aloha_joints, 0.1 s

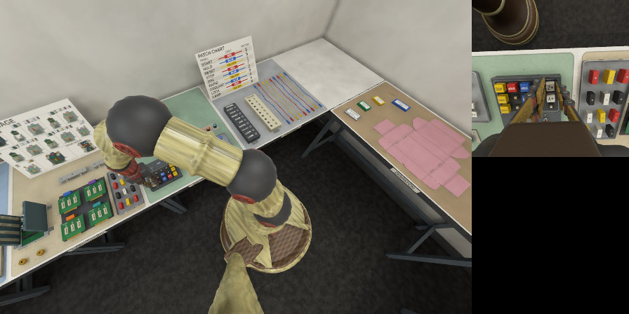R joints -35 22 33 88 0 37 -138, 502 333 56, 0 -1 -100, 12 99 -1, 24. Torso joints 264. Camera 28 157 885, 35 -28 -89, -62 -79 1
[-0.616, 0.391, 0.578, 1.535, -0.005, 0.638, -2.405, 0.18, 0.264]

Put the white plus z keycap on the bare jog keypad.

[-0.614, 0.384, 0.573, 1.536, -0.005, 0.648, -2.407, 0.18, 0.264]
